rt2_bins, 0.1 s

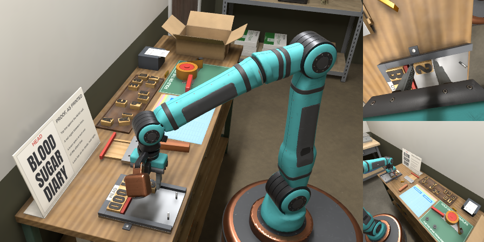R 611 99 37, 0 0 -100, -92 40 0, 49. Camera 662 1046 942, -13 -81 -57, -99 14 2

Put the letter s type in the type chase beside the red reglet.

0 128 129 129 128 128 128 118
